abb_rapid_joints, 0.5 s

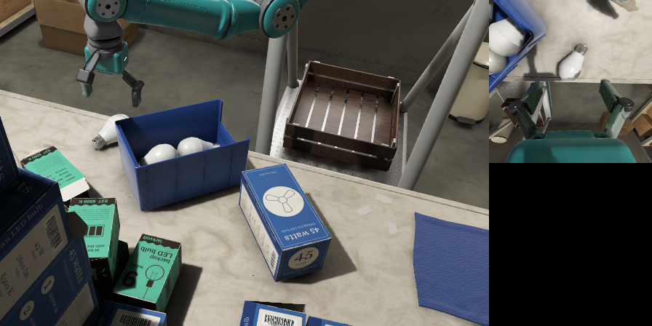R joints 42 50 60 -4 -110 -49, 852 -512 120, -5 -5 -100, 10 -99 4, 96. Camera 1585 -58 713, -73 -15 -67, -27 96 8
MoveAbsJ [41.7,49.6,59.7,-4.1,-109.6,-48.6], vmax, fine, tool0;
g_MoveTo 95.8;

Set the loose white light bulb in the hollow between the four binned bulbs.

MoveAbsJ [42.7,50.8,54.5,-2.8,-108.4,-28.7], vmax, fine, tool0;
g_MoveTo 96.0;
